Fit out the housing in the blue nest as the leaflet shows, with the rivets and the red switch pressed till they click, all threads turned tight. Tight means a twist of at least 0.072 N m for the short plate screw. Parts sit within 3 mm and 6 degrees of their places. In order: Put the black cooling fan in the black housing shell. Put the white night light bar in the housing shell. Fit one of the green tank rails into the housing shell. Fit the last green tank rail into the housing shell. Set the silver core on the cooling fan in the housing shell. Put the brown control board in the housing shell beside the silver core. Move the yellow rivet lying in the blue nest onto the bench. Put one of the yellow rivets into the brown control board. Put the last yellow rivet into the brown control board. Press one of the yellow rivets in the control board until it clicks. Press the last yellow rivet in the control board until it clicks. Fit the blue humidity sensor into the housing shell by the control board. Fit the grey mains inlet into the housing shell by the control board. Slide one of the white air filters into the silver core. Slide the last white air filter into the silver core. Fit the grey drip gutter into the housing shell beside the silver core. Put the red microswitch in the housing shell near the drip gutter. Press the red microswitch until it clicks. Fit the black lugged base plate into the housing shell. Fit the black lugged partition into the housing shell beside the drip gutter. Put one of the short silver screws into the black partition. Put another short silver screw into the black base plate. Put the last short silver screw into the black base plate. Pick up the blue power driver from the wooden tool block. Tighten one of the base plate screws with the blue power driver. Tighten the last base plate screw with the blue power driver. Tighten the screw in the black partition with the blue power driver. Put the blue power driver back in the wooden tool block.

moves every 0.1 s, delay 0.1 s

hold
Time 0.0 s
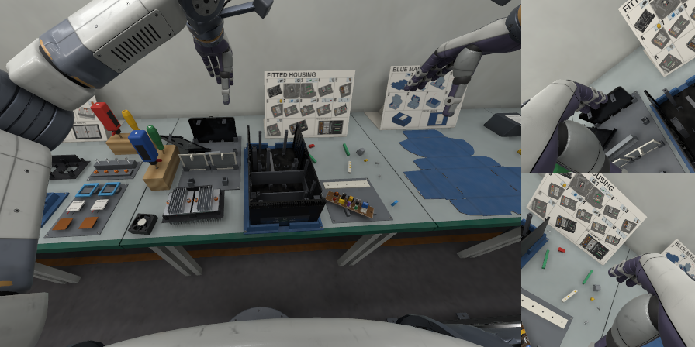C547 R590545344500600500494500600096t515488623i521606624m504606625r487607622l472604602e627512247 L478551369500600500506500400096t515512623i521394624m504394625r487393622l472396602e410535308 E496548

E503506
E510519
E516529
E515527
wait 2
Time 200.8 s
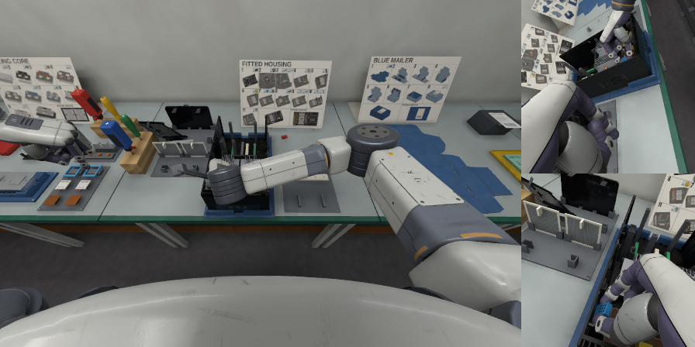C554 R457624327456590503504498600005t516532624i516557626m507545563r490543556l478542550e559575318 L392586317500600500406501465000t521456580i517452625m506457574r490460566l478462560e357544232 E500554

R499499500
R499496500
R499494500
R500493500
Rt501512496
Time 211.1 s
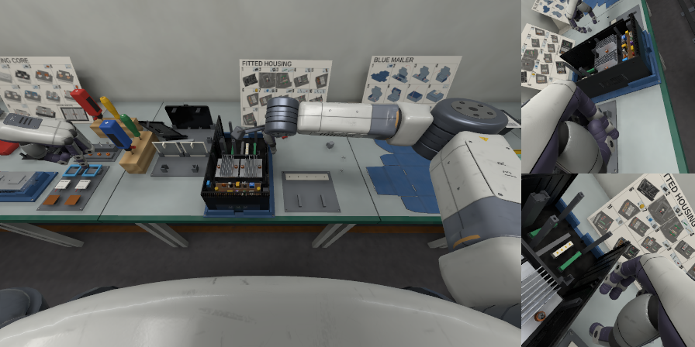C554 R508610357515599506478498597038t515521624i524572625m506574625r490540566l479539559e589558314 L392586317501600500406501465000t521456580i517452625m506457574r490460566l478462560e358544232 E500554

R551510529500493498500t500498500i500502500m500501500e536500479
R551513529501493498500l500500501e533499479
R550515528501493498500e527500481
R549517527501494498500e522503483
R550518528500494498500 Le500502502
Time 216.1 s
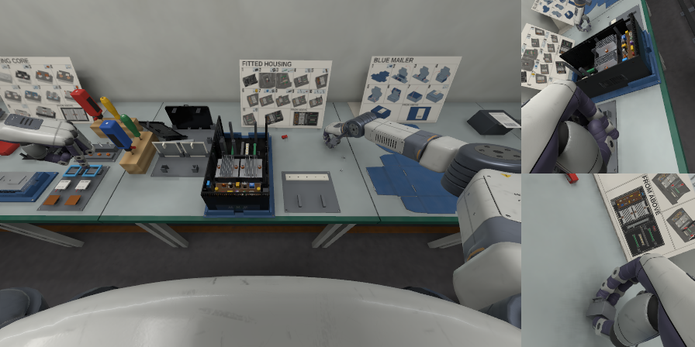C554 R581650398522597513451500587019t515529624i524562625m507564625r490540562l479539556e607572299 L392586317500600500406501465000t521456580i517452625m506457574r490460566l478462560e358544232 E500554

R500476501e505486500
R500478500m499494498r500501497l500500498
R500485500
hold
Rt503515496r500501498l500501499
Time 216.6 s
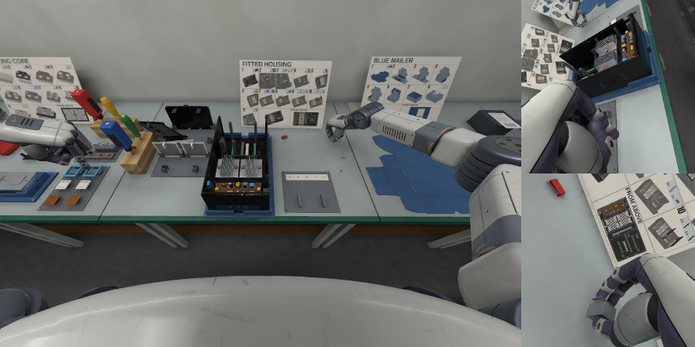C554 R581640398522597513451500587019t515529624i524562625m506564625r490541558l479539553e610567299 L392586317501600500406501465000t521456580i517452625m506457574r490460566l478462560e358544232 E500554

hold
hold
R499488500500501500500r499501499l500501499
R496476497500502499500
R489471490500508499500
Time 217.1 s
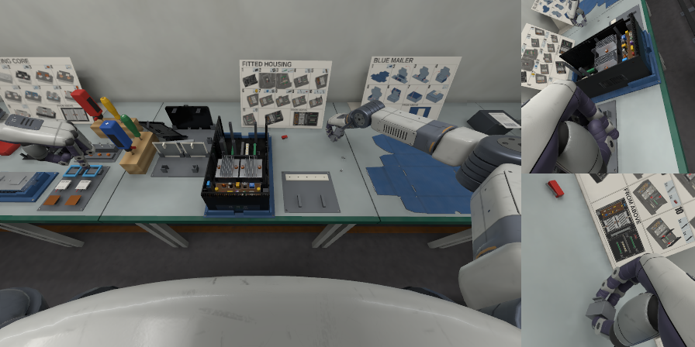C554 R581637398522597512452500588019t515529624i524562625m506563625r490542556l478541551e610567298 L392586317500600500406501465000t521456580i517452625m506457574r490460566l478462560e358544232 E500554

R481477481500515499500
R475482477501519499500
R474485477501520498500
R474486477500521499500
R474486476500521499500e491494509
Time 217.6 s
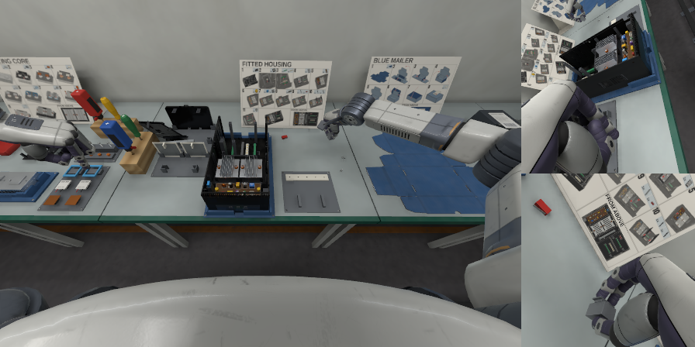C554 R571627389527596507477500597019t515529624i524562625m506563625r490542556l478541551e613561297 L392586317500600500406501465000t521456580i517452625m506457574r490460566l478462560e358544232 E500554

R474486476500521498500e489493511 Le499504501
R474486475500521498500e486494513
R474487476500521498500e482497515 Le500502501
R474487476500520498500e478497517
R474487476499520498500e477496517
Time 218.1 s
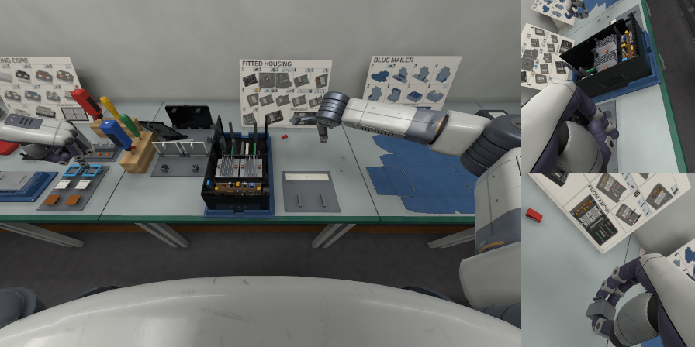C554 R560620378530595499509498600019t515529624i524562625m506563625r490542556l478541551e608559302 L392586317500600500406501465000t521456580i517452625m506457574r490460566l478462560e358545232 E500554

R474488476499520499500
R473488476498521499500
R473489476498521498500
R474491475498521498500e469491517
R474493475498521498500e466484517
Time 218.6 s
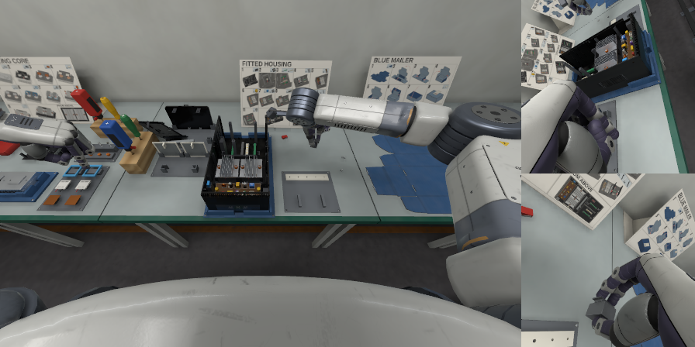C554 R546613364530595487545497589019t515529624i524562625m506563625r490542556l478541551e596558310 L392586317500600500406500465000t521456580i517452625m506457574r490460566l478462560e358545232 E500554

R474495476498521499500e467479516
R474497476498521499500e465480514 Le500502500
R475499476498520499500e466481511
R475499476498520498500e466484509 Le500499500
R475500475498521498500e464483508
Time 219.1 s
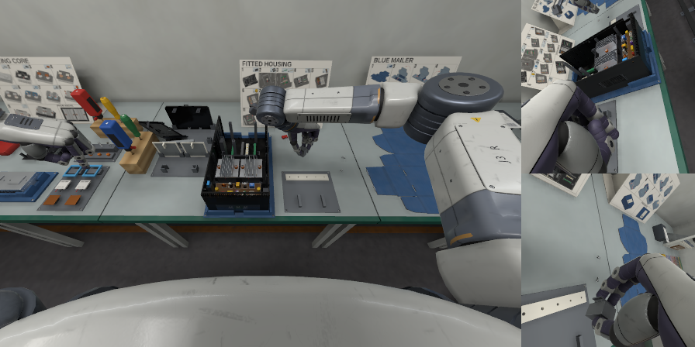C554 R533611352525594476573497568019t515529624i524562625m506563625r490542556l478541551e580549317 L392586317500600500406500465000t521456580i517452625m506457574r490460566l478462560e358545232 E500554

R475500476498521499500e466483506
R475500476498520499500e468485504
R475500475498520499500e469489503
R476500476498521499500e474490501
R476500476498521500500e475494501
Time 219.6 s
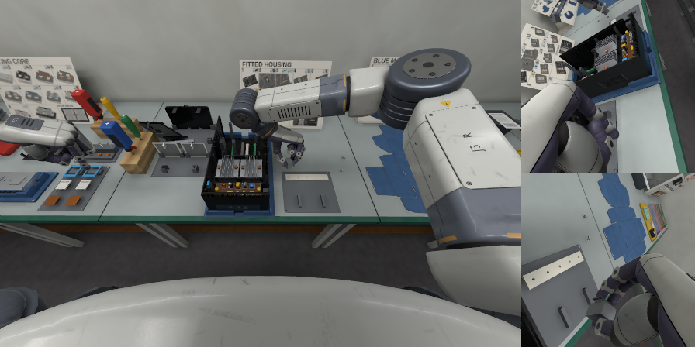C554 R521611339518593467592496538019t515529624i524562625m506563625r490542556l478541551e564542320 L392587317500600500406500465000t521456580i517452625m506457574r490460566l478462560e358545232 E500554

R476500476498521500500e477490499
R476500476498520500500e476487498
R476500476498519500500e475485497
R478501478498518500500e481489497
R484506484499514500500e488499499
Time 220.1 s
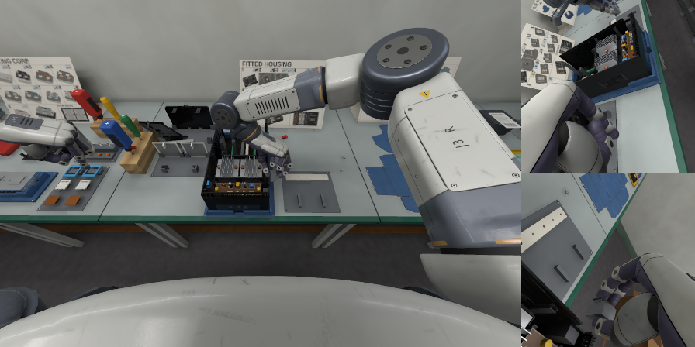C554 R508611327505592460600496505019t515529624i524562625m506563625r490542556l478541551e552536319 L392586317500600500406500465000t521456580i517452625m506457574r490460566l478462560e358545232 E500554

R491510490499509500500e496512502
R496509496499504500500e501513502
R499504499i498490497m500495498r500501500l500501500
hold
hold
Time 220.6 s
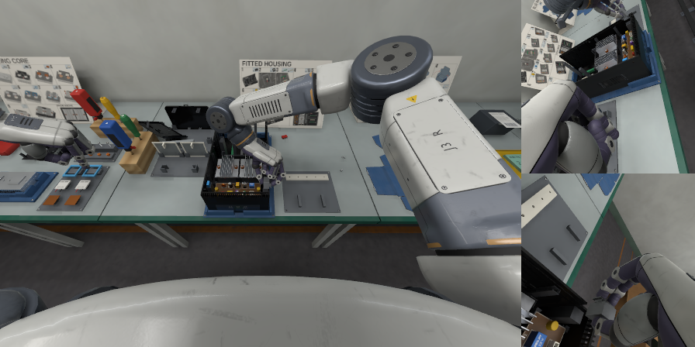C554 R504614323501591459600496493019t515529624i524562625m506563625r490542556l478542551e548539319 L392586317500600500406500465000t521456580i517452625m506457574r490460566l478462560e357545232 E500554

R500500499
R501501498501499500500
R501502498
R501503499
R500503500
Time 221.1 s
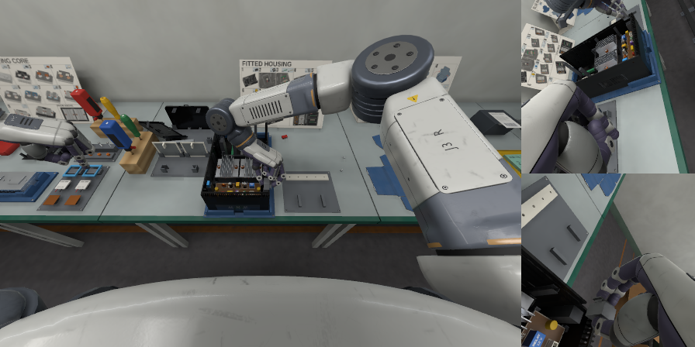C554 R505614323502592460600496494019t515529624i524562626m506563625r490543556l478542551e549539319 L392586317500600500406501465000t521456580i517452625m506457574r490460566l478462560e357545232 E500554

R500504501
hold
R500501502
R500500503
R500500503
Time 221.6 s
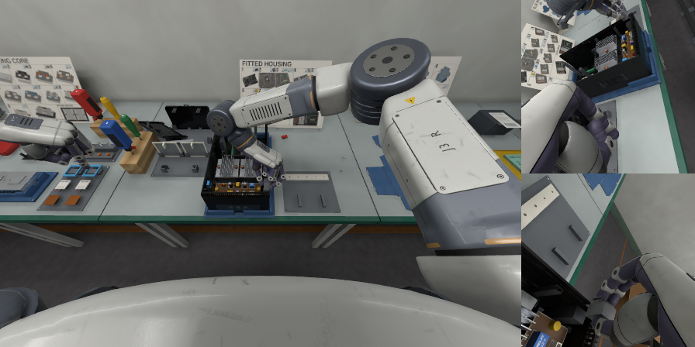C554 R505616323502592460600496494019t515529624i524562626m506563625r490543556l478542551e548540320 L392586317500600500406501465000t521456580i517452625m506457574r490460566l478462560e357545232 E500554

R500500501503500500500
R500500499507500500500
R500500498509500500500e502488498
R500500497509500500500
R500501498508500500500e499486497
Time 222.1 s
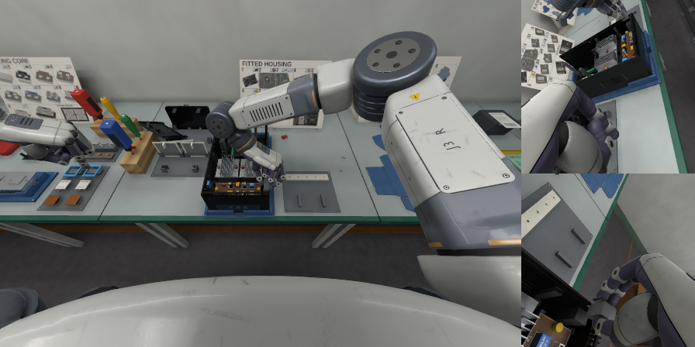C554 R505616323502594466600496494019t515529624i524562626m506563625r490543556l478542551e549538319 L392586317500600500406501465000t521456580i517452625m506457574r490460566l478462560e357545232 E500554

R500501498508500500500
R500502498
R500504499
R500506500
R500505500
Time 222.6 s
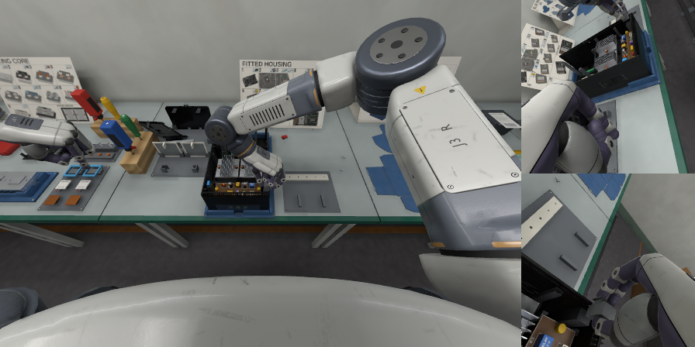C554 R505617323502597476600497494019t515529624i524562626m506563625r490543556l478542551e548534319 L392586317500600500406501465000t521456580i517452625m506457574r490460566l478462560e358545232 E500554

R500503500
hold
hold
hold
R499500500e502504501
R498500499e503508502
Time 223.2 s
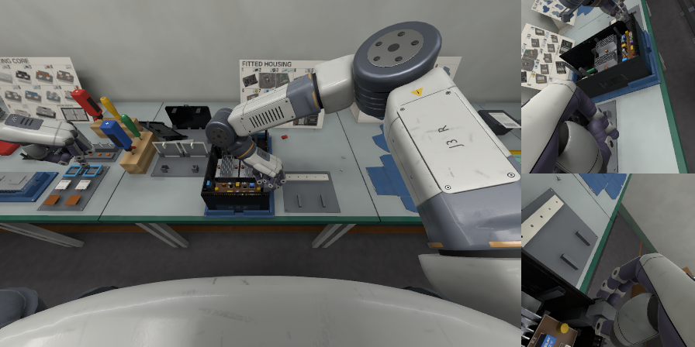C554 R505618322502597476600497494019t515529624i524562626m506563625r490543556l478542551e548535319 L392586317500600500406501465000t521456580i517452625m506457574r490460566l478462560e358545232 E500554

R497500499500499501500e503509502
R497501500e502509502
R498503500
R499505500
R500507500
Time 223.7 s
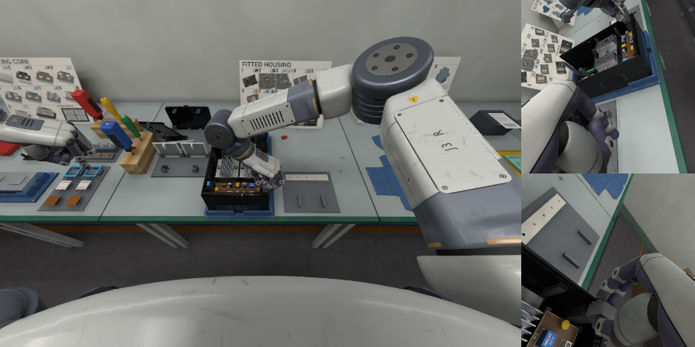C554 R504620322501597476600497495019t515529624i524562626m506564625r490543556l478542551e549539320 L392587317500600500406501465000t521456580i517452625m506457574r490460566l478462560e357545232 E500554

R500507500
R500505500
hold
hold
Rt502511497i499492497m500496499
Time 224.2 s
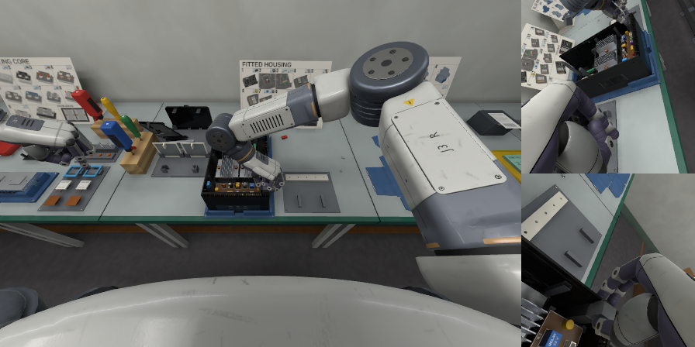C554 R504622322501597476600498495019t515529624i524562626m506564625r490543556l478542551e549541320 L392587317500600500406501465000t521456580i517452625m506457574r490460566l478462560e357545232 E500554

Rt501504499i500497499m500499499
Rt500499500i500501500m500501500
Rt500497500i500503500m500503500
Rt500495500i499505500m500505500
Rt500494500i499509500m500507500r500500503l501498503
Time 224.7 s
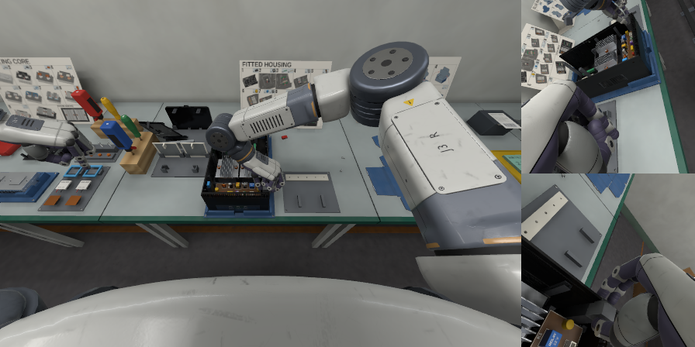C554 R504622322501597476600498495024t515527624i524565626m507566625r490543556l478542551e549541320 L392587317500600500406501465000t521456580i517452625m506457574r490460566l478462560e358545232 E500554

Rt500496500i500506500m500504500r500499504l500499503
Rt500499500r500498507l500499504
R500499500
R500494500i500499500r500500503l501498504
R500488500r500500502
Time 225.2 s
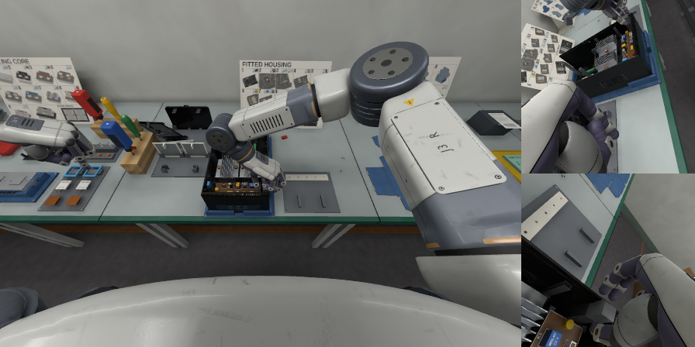C554 R504622322501597476600498495034t515523624i524571626m507571625r490541563l478540556e549541320 L392587317500600500406501465000t521456580i517452625m506457574r490460566l478462560e358545232 E500554

R500481500r500500502l501499503e499480496
R500476500e497473494
R500475500r500499501e498475494
R500478500
R500487500
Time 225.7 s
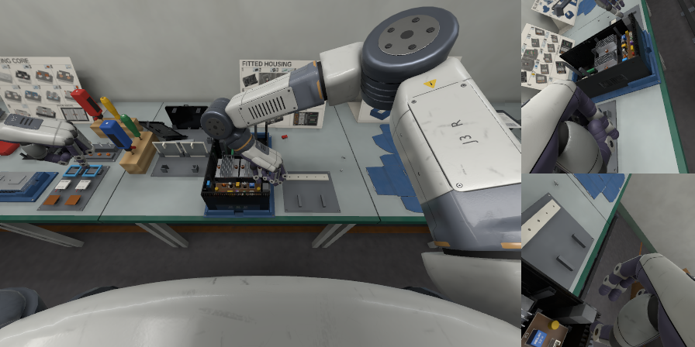C554 R504612322501597476600498495033t515523624i524571626m507571625r490541565l479539559e549531318 L392586317500600500406501465000t521456580i517452625m506457574r490460566l478462560e358545232 E500554

hold
hold
hold
Lt500500502i499497501
Lt499501516i498483504
Lt497517537i497463503
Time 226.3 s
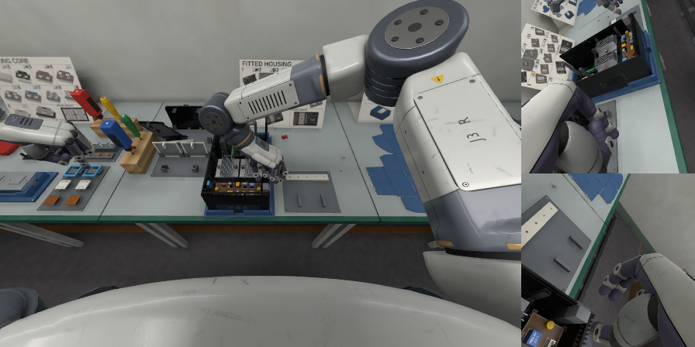C554 R504609322501597476600498495033t515523624i524571626m507571625r490540566l479539559e549529318 L392586317500600500406501465000t521456582i517450625m506457574r490460566l478462560e358545232 E500554

Lt495545540i499458500l501499500
Lt496551525i500460495
Lt498538506
Lt499518498
hold
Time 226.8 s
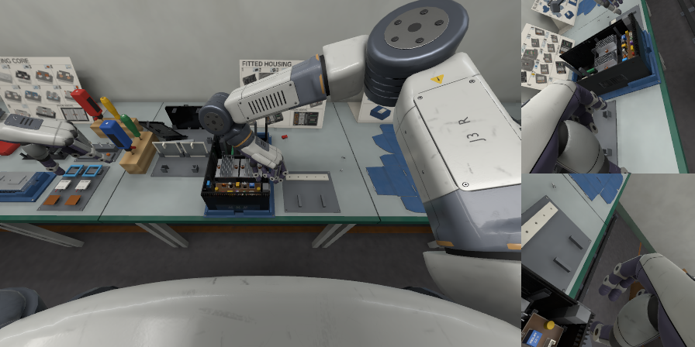C554 R504609322501597476600498495033t515523624i524571626m507571625r490540566l479539559e549529318 L392586317500600500406501465064t515508624i515401626m506457574r490460566l478461560e358545232 E500554

hold
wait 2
R510498499501496500500e504488497 L506506509501502501500t500489501i500510500
R521495499502491500500e511476493 L512512520503504501500
R533492498503485500500e523474492 L520519532504506501500t500486501i500510500
R541491497503482500500e534476491 L524523540505506502500t500488500i500510499
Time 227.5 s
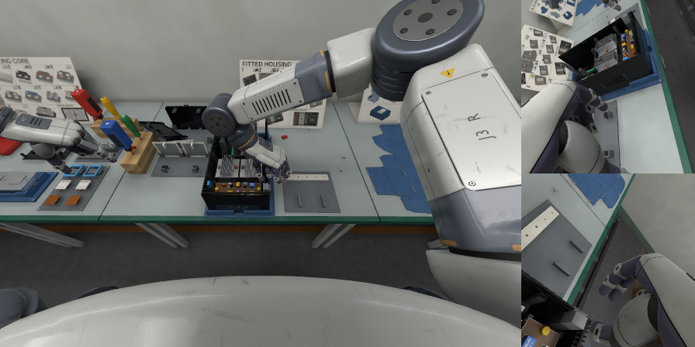C554 R508608322502597477600497500033t515523624i524571626m507571625r490540566l479539559e551525316 L394589320500600502405500468056t515503624i515408626m506457574r490460566l478461560e357548236 E500554

R546490497503480501500e542478489 L527526544506507502500t500488500i500511500
R548489497502480501500 L528527545506507502500t500488500i500511500
R547489497502480501500 L527527545506508501500t500489500i500512500
R547489497503480501500 L527526545507508501500t500490500i500512500
R547490498503480501500 L526526545507507501500t500491500i500511500
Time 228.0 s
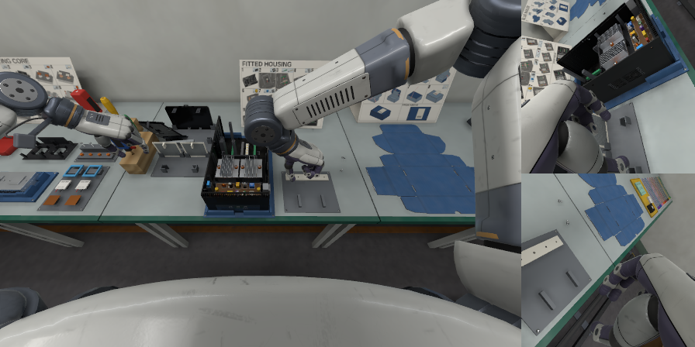C554 R530603321507598483594498533033t515523624i524571626m507571625r490540566l479539559e571514310 L406601342498599511402501480030t515485625i515424626m506457574r490460566l478461560e360562258 E500554

R547489499503480501500e559495473 L527527545507507502500t500491500i500505500
R547489502503480501500 L527526544507507501500t500500499i500503499
R547490505502480502500 L527526544507508501500t501491498i502513497m500500498r500499498l501500498
R548490507502480502500 L526526543506507501500t500498500i500503500m500499500r500499500l500500499
R547489508502480502500e570527446 L524524541506507501500t501487498i501510498m500500498r500500498l500500498
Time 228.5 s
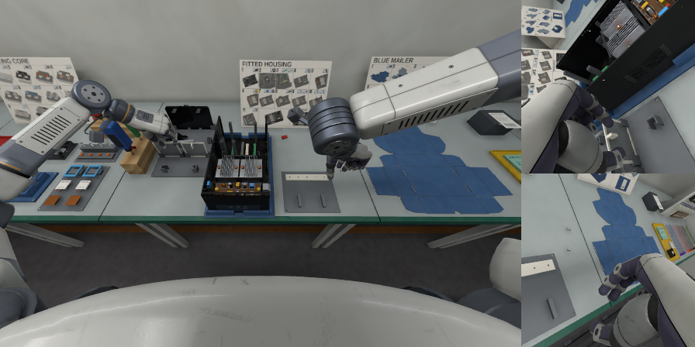C554 R553598321509599491577499563033t515523624i524571626m507571625r490540566l479539559e601512295 L420615364499598522400501493014t515475624i516436625m506457574r490460566l479461560e372575279 E500554

R547489508502480502500e571547440 L519519533505505501500t500500501i499494501m500500501r500500501l500500501
R548490508502480502500e566558433 L514514524504504501500i499495501
R549490506502480502500e552559428 L508507512t499504501
R548489502502480503500
R548489495502480503500 L499500500501500500500
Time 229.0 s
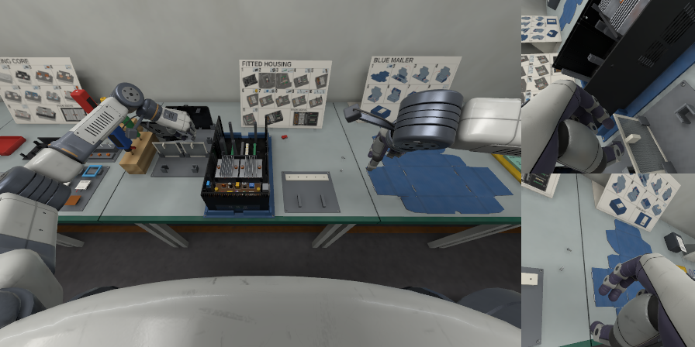C554 R576593325506600496551500586033t515523624i524571626m507571625r490540566l479539559e632534264 L428623379500596528400500501010t515471624i516436625m506456574r490460566l478461560e383580291 E500554

R548489489502479503500
R547490482501480502500
R544491479501481502500
R535493481500485502500
R526495485500488501500e492530472 L500500500
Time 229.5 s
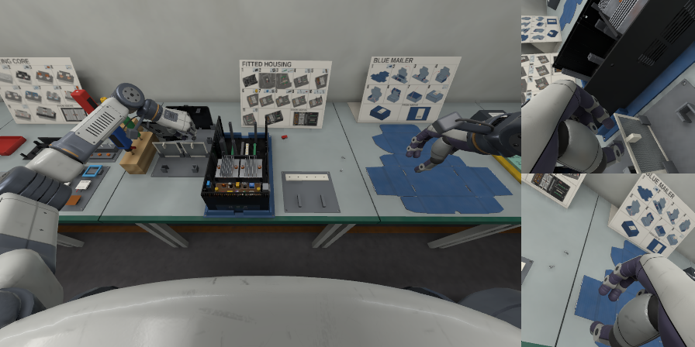C554 R599588320502600500520500598033t515523624i524571626m507571625r490540566l479539559e639561229 L428623379500596529400500501010t515471624i515435625m506456574r490460566l478461560e383580291 E500554

R514497492
hold
hold
R499500500500500500500
R499500500
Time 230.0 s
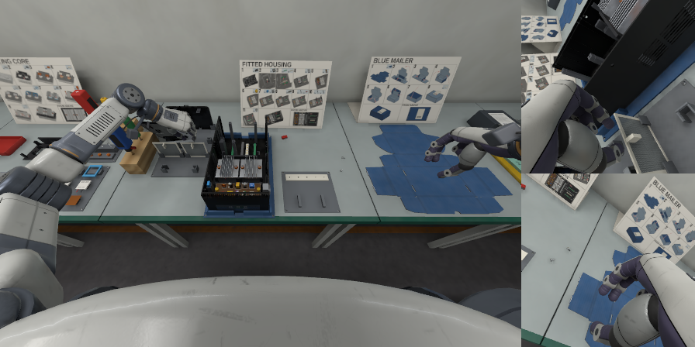C554 R607586315501600500509500600033t515523624i524571626m507571625r490540566l479539559e637569221 L429623379500596529400500501010t515471624i515435625m506456574r490460566l478461560e383580291 E500554

L500504500
L499512500
L498518500
L498518500500499499500
L499515500
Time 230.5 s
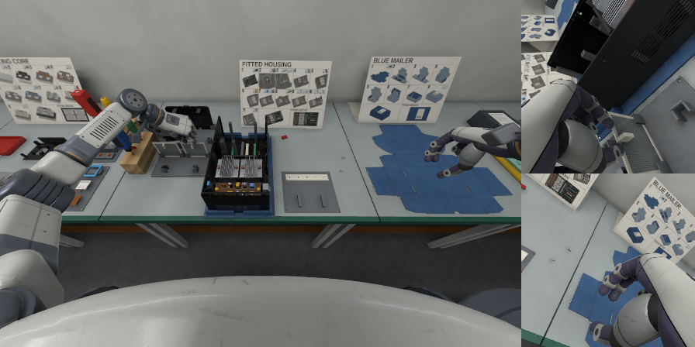C554 R606586315501600501509499600033t515523624i524571626m507571625r490540566l479539559e637569221 L428628379500596529400500501010t515471624i515435625m506456574r490460566l478461560e384582291 E500554

L500514499
L500511500
hold
hold
hold
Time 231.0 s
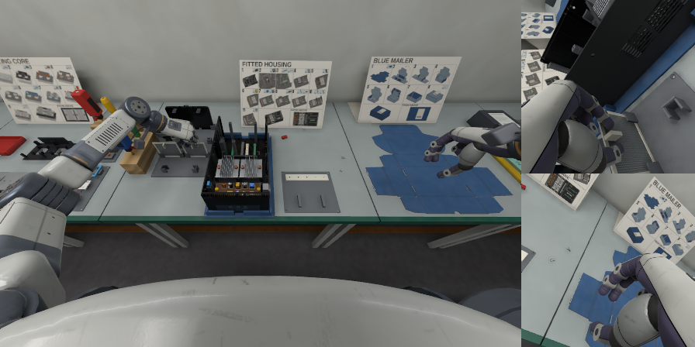C554 R606586315501600501509499600033t515523624i524571626m507571625r490540566l479539559e637569221 L428633379501596529400501500010t515471624i515435625m506456574r490460566l478461560e385584291 E500554

Lt500495500i500504500
hold
Li500505500
Lt500496500i500505500
Li501505500
Lt500496500i501505500
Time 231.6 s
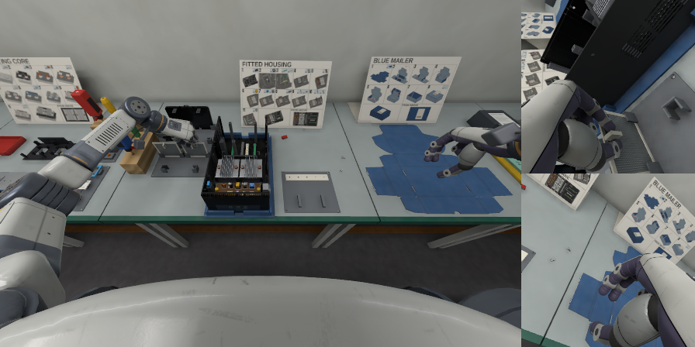C554 R606586315501600501509499600033t515523624i524571626m507571625r490540566l479539559e637569221 L428633379501596529400501500001t515465624i516442626m506456574r490460566l478461560e385584291 E500554

Lt500496500i501505500
Lt500496500i500505500
Lt500499500i500503499
Lt501495498i501507497m500500498r500500498l501500498
Li502507497m500500497r500500497
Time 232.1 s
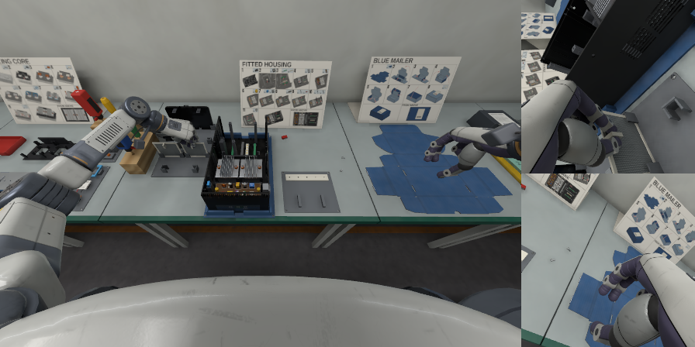C554 R606586315501600501509499600033t515523624i524571626m507571625r490540566l479539559e637569221 L428633379501596529400501500000t515463625i516446626m506456574r490460566l478461560e385584291 E500554

Lt501493498i501504498m500500497l501500497
L499499500t500493498i500503498m500500497r500500497
L499496500i500503498m500500497r500500497l500500498
L499489500i500503498m500500497r500500497l500500498e496492501
L500482500
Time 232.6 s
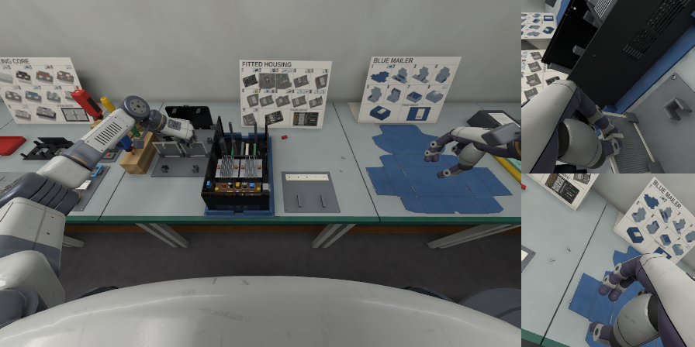C554 R606586315501600501509499600033t515523624i524571626m507571625r490540566l479539559e637569221 L428632379501596529400501500000t515465625i516448626m506456569r490460561l479461556e385584290 E500554

L500477500m500500497r500499498l500499498
L501477500
L500481500
L500490500
hold
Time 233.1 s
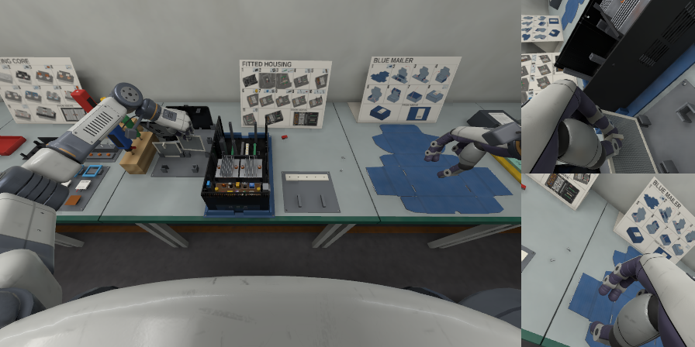C554 R606586315501600501509499600033t515523624i524571626m507571625r490540566l479539559e637569221 L428622379501596529400501500000t515465625i517448626m506456566r490459559l478460554e383579291 E500554

hold
hold
L501488500
L501474500
L500458500
L502451499500502500500
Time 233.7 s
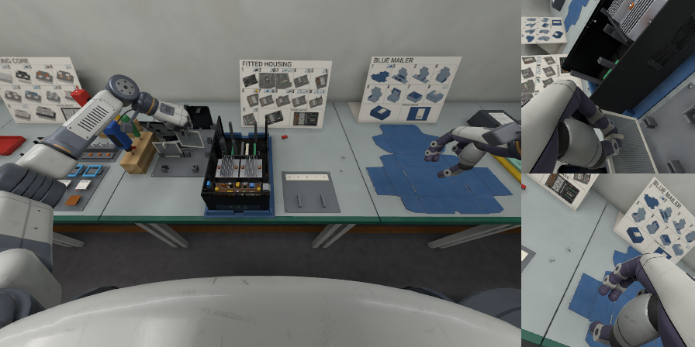C554 R606586315501600501509499600033t515523624i524571626m507571625r490540566l479539559e637569221 L428615379501596529400501500000t515465625i517448626m506456566r490459559l478460554e382578291 E500554

L510450495500507500500
L519456491499512500500e506483512
L526470488499516499500e508486513
L530484487499518499500
L532495486499519499500t502492498i500502499m500499500r500499499
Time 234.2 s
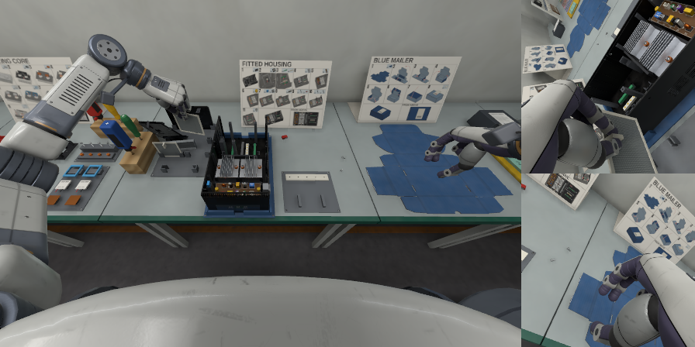C554 R606586315501600501509499600033t515523624i524571626m507571625r490540566l479539559e637569221 L434595376505596529401501514000t515465625i517448626m506456566r490459559l478460554e384569296 E500554

L531498486499520499500
L532500486499520499500
L531500486499520499500
L532500486499520499500
L532500486499520499500
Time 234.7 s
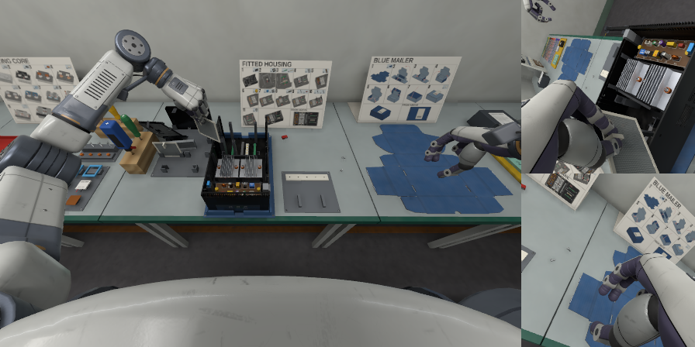C554 R606586315501600501509499600033t515523624i524571626m507571625r490540566l479539559e637569221 L452594368517596523413503550000t515465625i517448626m506455566r490458558l478460553e391570302 E500554

L532501486499520499500
L532501486499519499500
L532500486499519499500
L532500486499520499500e524497514
L532500486498520499500
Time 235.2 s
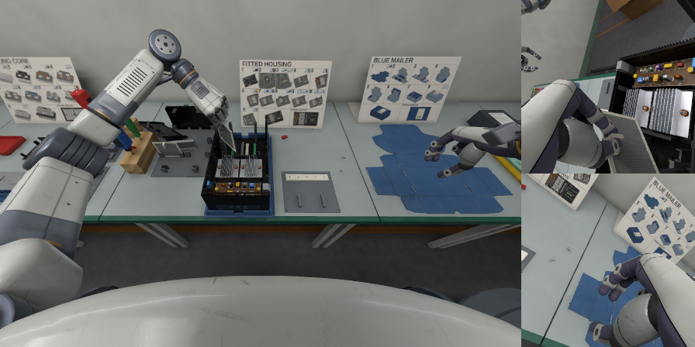C554 R606586315501600501509499600033t515523624i524571626m507571625r490540566l479539559e637569221 L468594361525596515435505575000t515465625i517448626m506455566r490458558l478460553e402571309 E500554

L532500487498520499500
L532500487499520499500e529496513
L532500487499519499500e526488513
L533500486499520500500e526481512
L532500486499519500500e528482512
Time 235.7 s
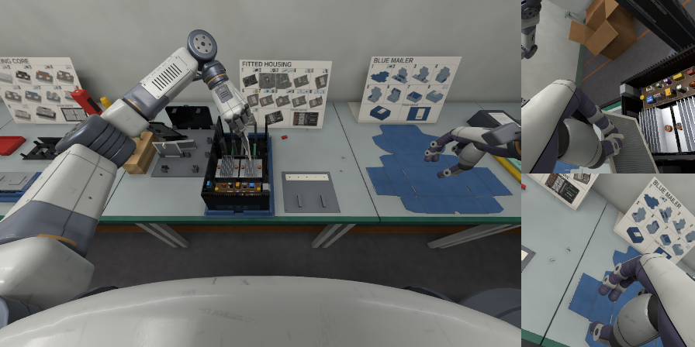C554 R606586315501600500509499600033t515523624i524571626m507571625r490540566l479539559e637569221 L485594353530595503464508593000t515465625i517448626m506455566r490458558l478460553e415568315 E500554

L532499487499519499500e530484510
L529501488499517499500e528486508
L522506491499513500500e522489505
L513511494499508500500e512493502
L505509498
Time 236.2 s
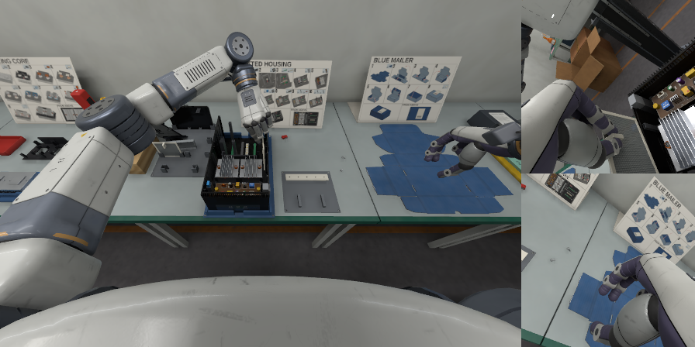C554 R606586315501600501509499600033t515523624i524571626m507571625r490540566l479539559e637569221 L498595347529595493492510599000t515465625i517448626m506455566r490458558l478460553e428561320 E500554

hold
hold
hold
hold
L500501500501502500500
L499502500502503500500e499495500
